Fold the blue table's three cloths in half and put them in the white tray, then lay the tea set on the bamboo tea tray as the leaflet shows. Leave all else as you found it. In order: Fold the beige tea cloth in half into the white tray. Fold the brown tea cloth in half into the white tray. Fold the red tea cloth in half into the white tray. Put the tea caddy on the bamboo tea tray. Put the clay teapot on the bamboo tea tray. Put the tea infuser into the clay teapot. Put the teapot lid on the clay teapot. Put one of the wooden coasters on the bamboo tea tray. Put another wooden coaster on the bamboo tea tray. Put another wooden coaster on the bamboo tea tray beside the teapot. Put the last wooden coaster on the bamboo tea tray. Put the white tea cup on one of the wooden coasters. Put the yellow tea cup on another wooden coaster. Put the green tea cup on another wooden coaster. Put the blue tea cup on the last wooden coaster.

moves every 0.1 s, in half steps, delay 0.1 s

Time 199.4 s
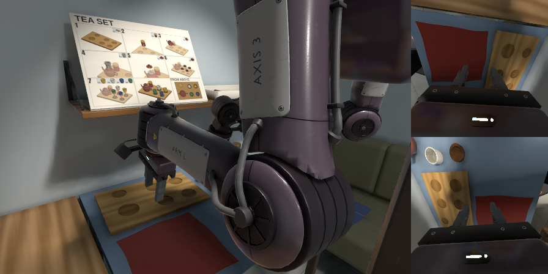C518 R508586410488598516560520422049e605532399 L469585380488598517440480578051e520530295

R492568441487500490500 L490568440484500491500
R495566449488500492500 L494566451488500492500
R499566458490500493500 L496566461490500493500
R503566464492500494500 L500566467492500494500
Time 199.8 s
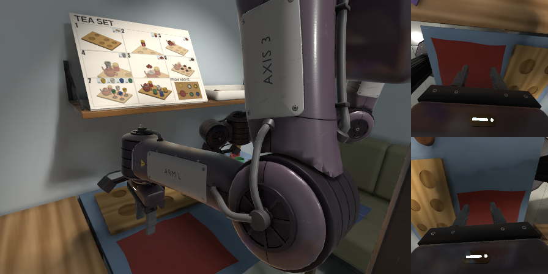C518 R506601398495600507561508421049e597533395 L467601368495600507439492579051e522530295

R503568470491502496500 L501566474492502494500
R504564476493502497500 L501564478493502497500
R506552483495502498500 L502552486495502498500
R505536489 L504536491
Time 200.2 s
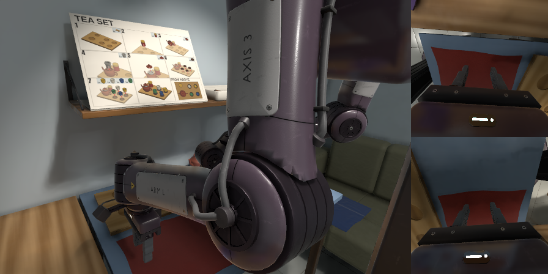C518 R506616392500600501560501420049e592532393 L467616362499600501440499580051e516530294

R504516495 L503516497
R504504500500502500500
hold
hold
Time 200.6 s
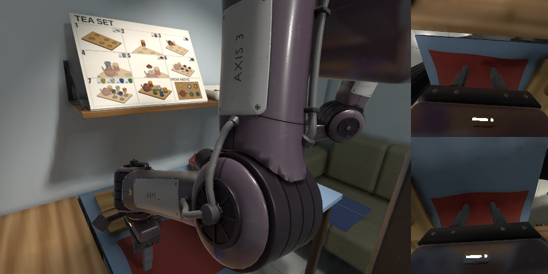C518 R506620391500600500559500419049e590532393 L467619362500600500441500580051e513530294

hold
hold
L504500502
R504500502 L505498504
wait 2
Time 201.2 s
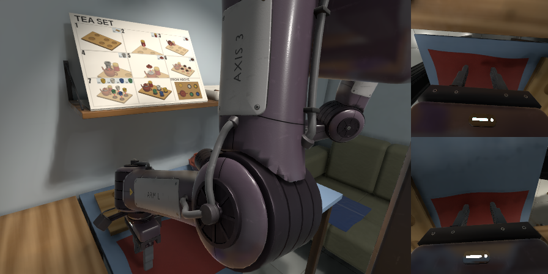C518 R506620391500600500559500419049e590532393 L467619362500600500441500580051e513530294

hold
R502502501 L503504499
R502508501 L503508499
R502512501 L501514498
R502516501 L501518498e497502507
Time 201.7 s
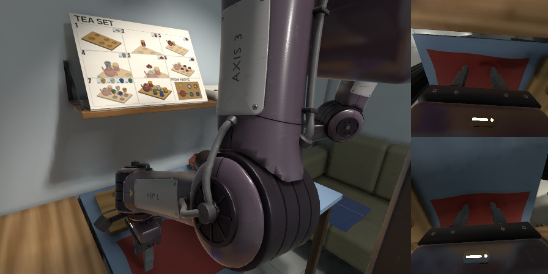C518 R506621391500600500559500419049e589532393 L467621362500600500441500580051e513530295

R502518501500498500500 L501518498
R502516501 L501516498500500500500
R502512501 L501512498
R501508498499500502500 L503510499
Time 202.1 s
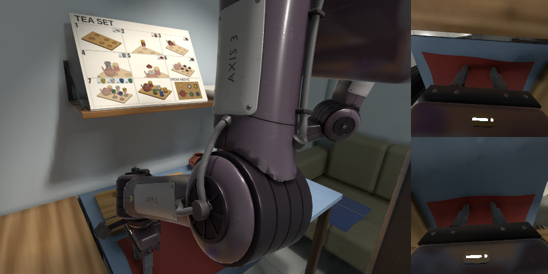C518 R507625392500600500560500420049e588531394 L467625362500600500441500580051e512530296

R501504498 L503506499500500500497
L503506499500500500508
hold
hold
hold
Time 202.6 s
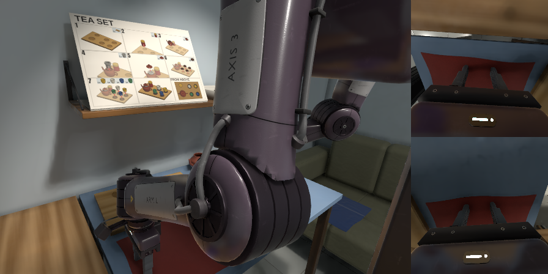C518 R506625392500600500560500420049e587531394 L467625362500600500441500580050e511530296

L503506499500500500490
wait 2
R503504499500500500496 L503506497501500498504
hold
R503504499500500500496 L503506497500500500504
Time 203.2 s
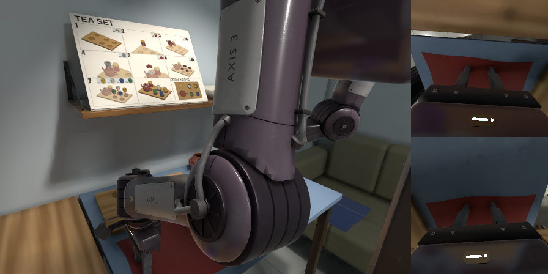C518 R506625392500600500560500420049e587531394 L467625362500600500441500580041e511530296

hold
hold
R503504499
R503504499499500502493 L503506497500500500494
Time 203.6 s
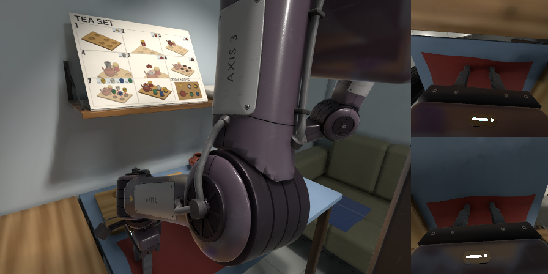C518 R506625392500600500560500420045e587531394 L466625362500600500441500580045e511530296

hold
hold
hold
hold
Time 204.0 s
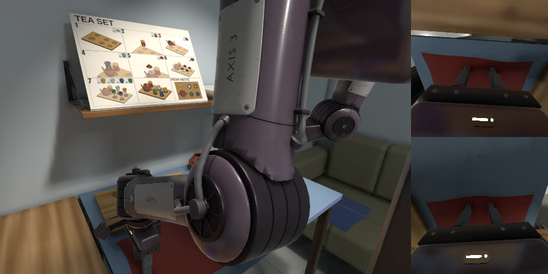C518 R506625392500600500560500420039e587531394 L466625362500600500441500580045e511530296

hold
R503504499500500500495 L503506497501500498494
hold
hold
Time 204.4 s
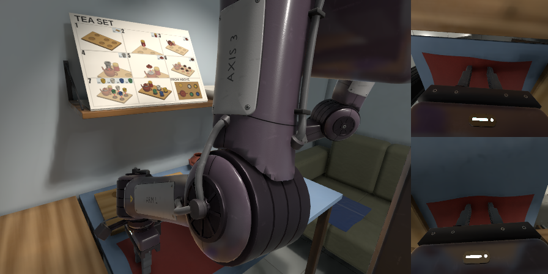C518 R506625392500600500560500420039e587531394 L467625362500600500441500580035e511530296

hold
hold
hold
R503504499500500500494 L503506497500500500493
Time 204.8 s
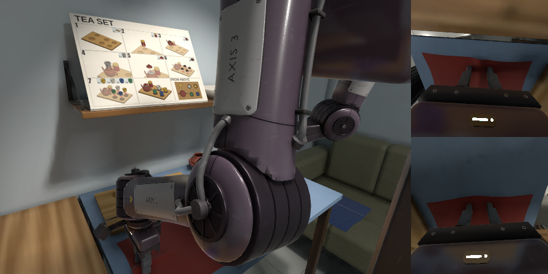C518 R506625392500600500560500420035e587531394 L467625362500600500441500580035e511530296

hold
hold
L503506497500500500504
hold
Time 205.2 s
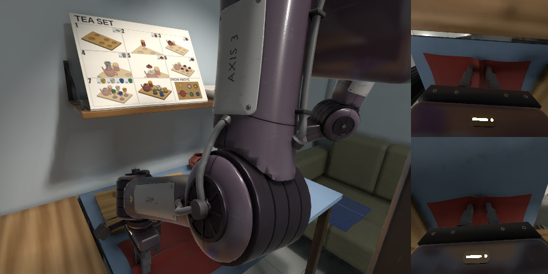C518 R506625392500600500560500420029e587531394 L467625362500600500441500580029e511530296

hold
R504504500500500500495 L503506499500500500495
hold
L503506499500500500494
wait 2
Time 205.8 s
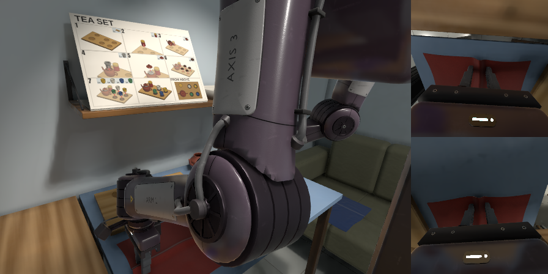C518 R506625392500600500560500420025e587531394 L467625362500600500441500580029e511530296

hold
R504504502500502500494 L503506497501500498494
hold
hold
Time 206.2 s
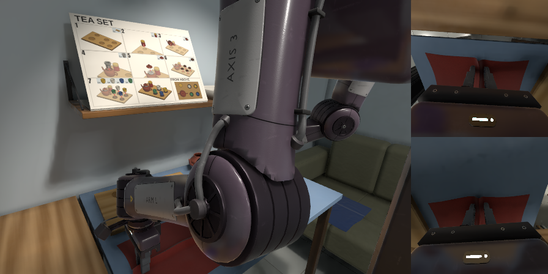C518 R506625392500600500560500420020e587531394 L467625362500600500441500580020e511530296

hold
R504504500502500501494 L503506497500500500494
hold
R504504500500500500500
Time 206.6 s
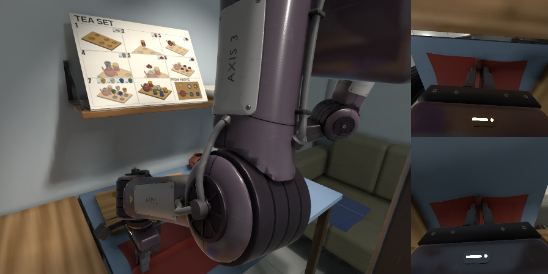C518 R506625392500600500560500420014e587531394 L467625362500600500441500580015e511530296

hold
R504504502500500500495 L503506497498502499494
hold
L503506497500500500500
R504504500
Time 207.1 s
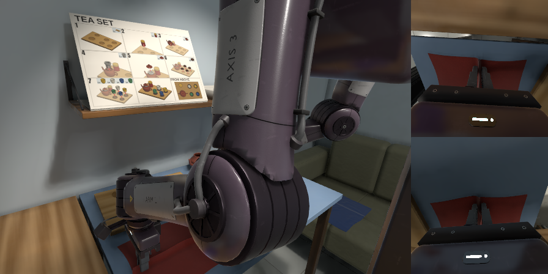C518 R506625392499600500560500420009e587531394 L467625362500600500441500581009e511530296

R504504500500500500497 L503506497500500500497
hold
R504504500500500500504 L503506497500500500504
hold
R504504500501500498495 L503506497501500498495
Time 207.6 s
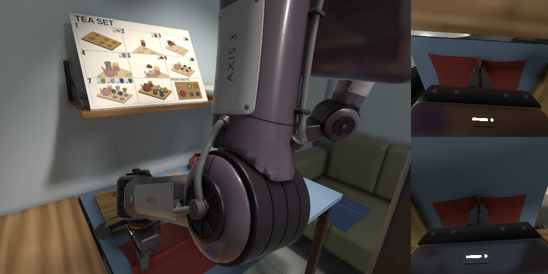C518 R506625392499600500560500420003e587531394 L467625362499600500441500581003e511530296

hold
R504504500500500500500 L503506497498500499500
hold
hold
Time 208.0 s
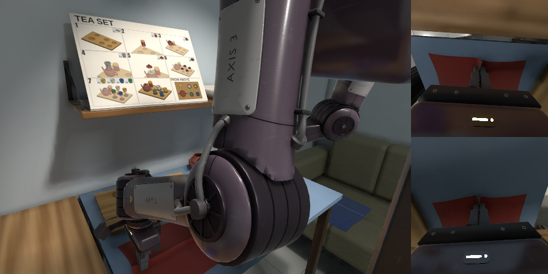C518 R506625392500600500560500420003e587531394 L467625362500600500441500581002e511530296

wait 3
R504492500 L505494498
R504478500 L505480498500498500500
R503460499500498500500 L503460499
R504448502 L503448499502498501500
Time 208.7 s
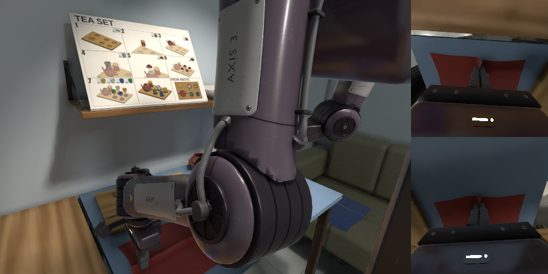C518 R506623392500600500560500420003e588532394 L467624362500600500440500580002e512530295

R504446502502498501500 L504444500502498501500
R502446501 L503446499502498501500
R500446504504500502500 L500446500501498503500
R499448506504500502500 L500448504503500503500
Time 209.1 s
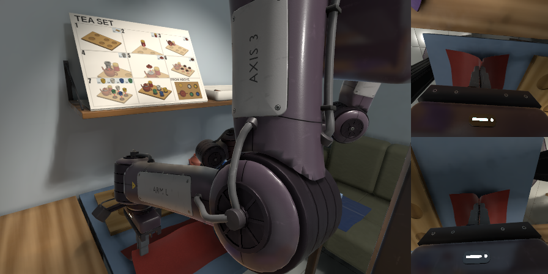C518 R506611392499600501561501421003e593532393 L467612362499600501439499579002e518530294

R499448508505500504500 L499448508506500505500
R499448513508500506500 L499448513508500506500
R497448516510500507500 L496446518509500509500
R497446521512500508500 L496444523511500509500
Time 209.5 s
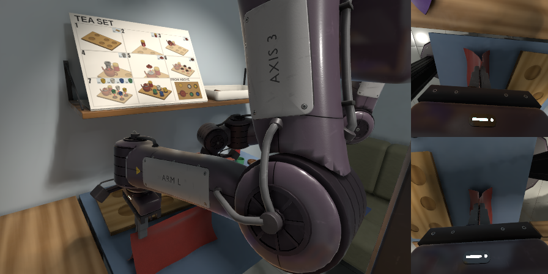C518 R505600394496600505561507421003e596533393 L466600364496600506439493579002e524529294

R496442527513500510500 L496442527513500510500
R496438533515500511500 L497438531513500510500
R498438539515500511500 L498438539515500511500
R500440544515500511500 L500438544517500512500
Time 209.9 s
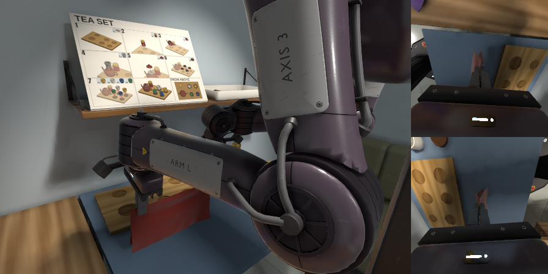C518 R504587400489598515560519422002e599532398 L465587369488598515440481578002e527529294

R503442546515500511500 L503440546515500511500
R505444546515500511500 L505444546513500510500
R510446551513500510500 L508448550513500510500
R514448557511500509500 L512448556513500510500
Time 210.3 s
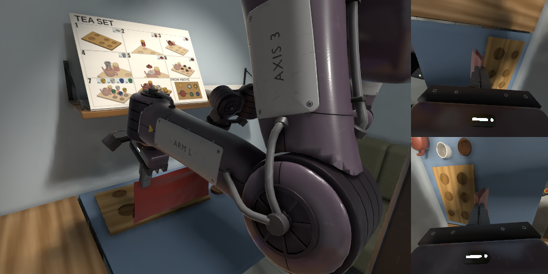C518 R504574410480595526558532425002e603531405 L465574380480595525442468575002e524528292

R516450560512500508500 L516448560512500508500
R521454560512500508500 L521454560510500507500
R519464550508500506500 L519464550508500506500
R514476537505500504500 L515474535506500505500
